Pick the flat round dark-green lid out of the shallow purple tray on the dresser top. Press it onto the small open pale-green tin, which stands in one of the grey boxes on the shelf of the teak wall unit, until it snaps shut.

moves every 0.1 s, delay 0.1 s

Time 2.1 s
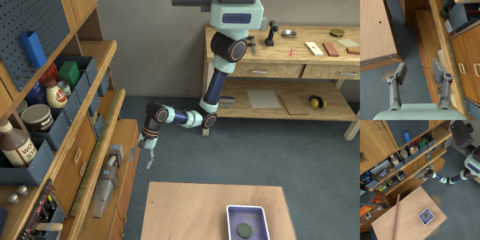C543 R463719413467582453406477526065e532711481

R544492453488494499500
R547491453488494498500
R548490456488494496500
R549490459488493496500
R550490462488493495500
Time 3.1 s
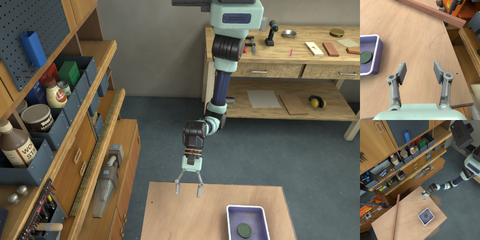C543 R510709375488562422401496513065e544713479

R516497492496497497500
R507499496
hold
hold
hold
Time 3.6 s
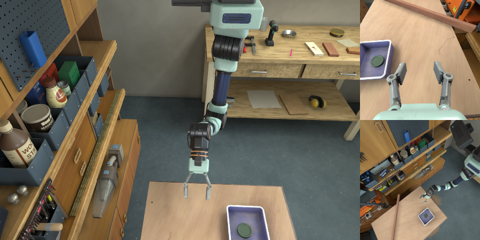C543 R516708372492559419400500509065e545713479

B495502505
B484508517
B469515533
B458520544
B455521547
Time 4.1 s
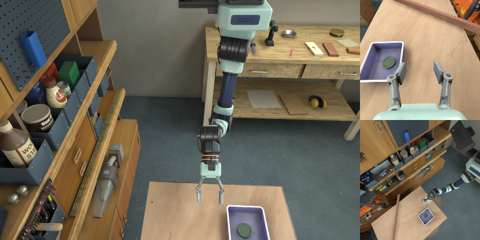C543 R537708363499559419400500501065e557713473

B461518541
B471513531
B487506514
hold
hold
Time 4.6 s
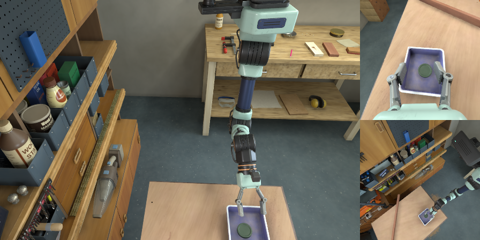C543 R562708356506559419400500492065e572713468

hold
hold
hold
hold
R497510496
R495522491
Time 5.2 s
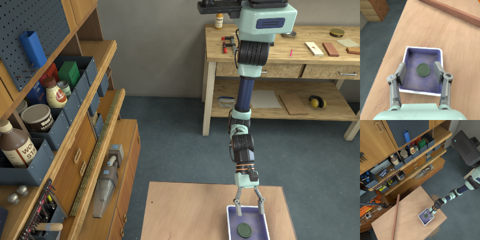C543 R561708357506559419400500492065e571713468

R495531489
R497534488
R498530492
R500524495
R500516498
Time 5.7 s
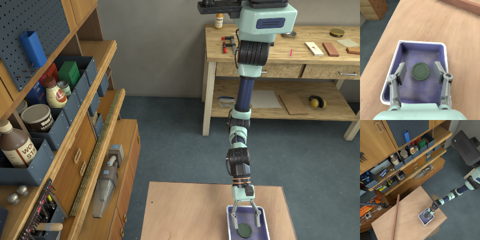C543 R559723351506559419400500492065e571713469

R500509499
R500504500
hold
hold
R500500500500500500481
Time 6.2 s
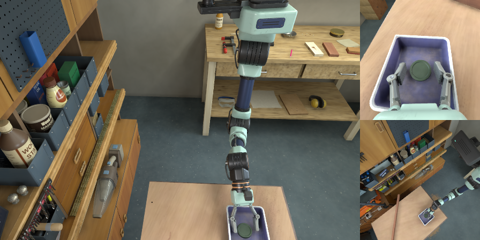C543 R559727351506559419400500492065e571713470

hold
hold
hold
hold
hold
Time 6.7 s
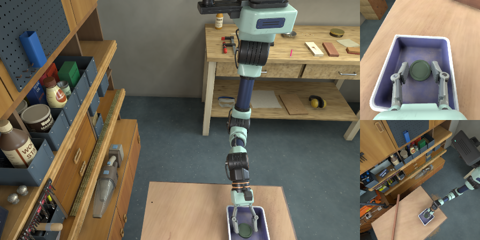C543 R559727351506559419400500492054e571713470

R500498500
R500492500
R499485501500500500490
R497474502
R493466504
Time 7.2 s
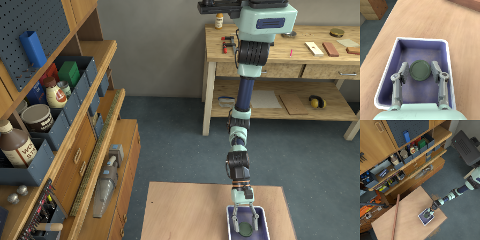C543 R559722351506559419400500492054e571713468

R488463507
R485466509
R484474510
R485481509
R491490506
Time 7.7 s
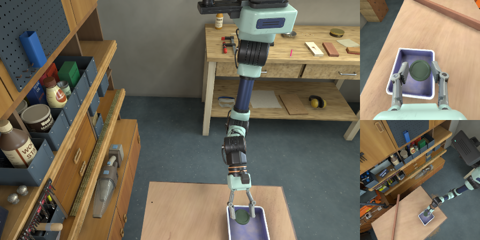C543 R553707355506559419400500492054e569712465

hold
hold
R487495510500502500500
R474489521500505500500
R461485532500508500500
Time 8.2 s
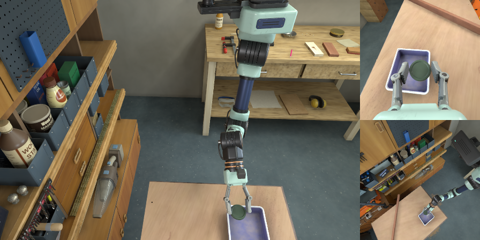C543 R547703359505558419400500494054e567712466

R454482537501509500500
R449480541501510500500
R450479541501510499500
R450480541501510500500
R448479542500510500500
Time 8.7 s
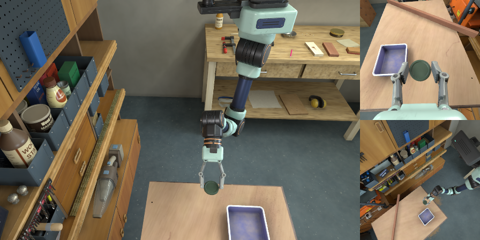C543 R523693379492559420401501510054e561712469

R449480541500510500500
R450480541501510500500
R450480541501510500500
R449479542501510500500
R449480542500510500500
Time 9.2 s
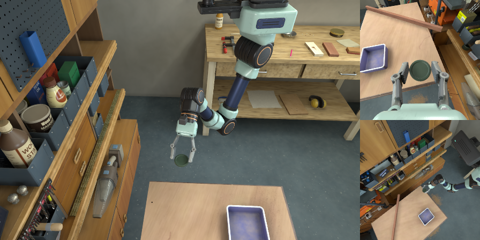C543 R497682402479559422404502527054e547709471

R449480541500510500500
R449480542501510500500
R450479541501510501500
R449479542500510501500
R449479542500510500500
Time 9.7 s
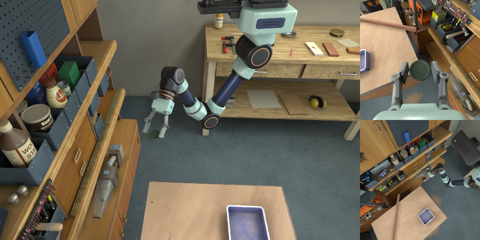C543 R474673421467559426409502542054e532703475

R450480542500510500500
R449479542500510501500
R450479542500510501500
R449479542501510501500
R448479543501510501500
